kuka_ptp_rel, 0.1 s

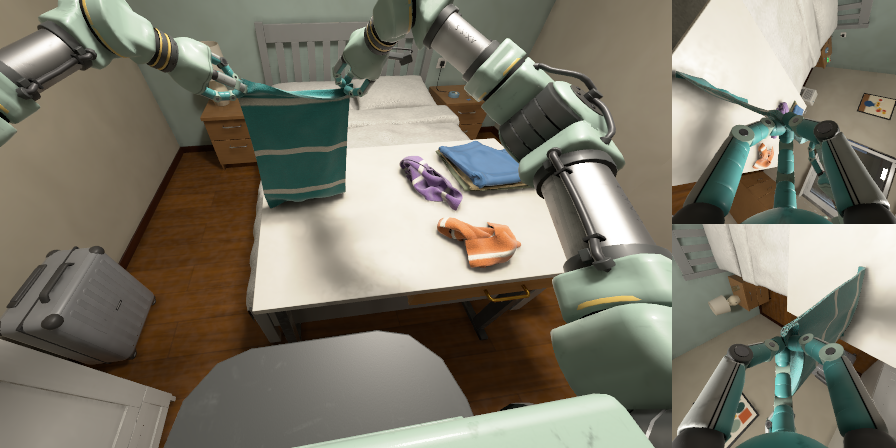R joints 95 25 -68 70 -137 86 43, 745 -126 1212, 66 26 -70, -72 48 -50, 0, tips 0 -6 146, 9 7 147, -6 2 146. L joints 103 31 -89 63 -86 58 -1, 745 124 1212, 56 -57 -60, 73 0 68, 0, tips 0 7 147, -2 -7 143, -9 -2 147. Torso joints 400. Base. Head -8 48. Camera 107 -11 1432, 66 -9 -75, -14 -99 0

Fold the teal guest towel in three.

R: PTP_REL {A1 -0.34, A2 0.92, A3 -0.36, A4 2.34, A5 0.01, A6 1.15, A7 1.12}
R: GRIP(36.6)
L: PTP_REL {A1 -0.09, A2 1.25, A3 -0.45, A4 2.72, A5 -0.50, A6 -0.19, A7 2.12}
L: GRIP(40.1)
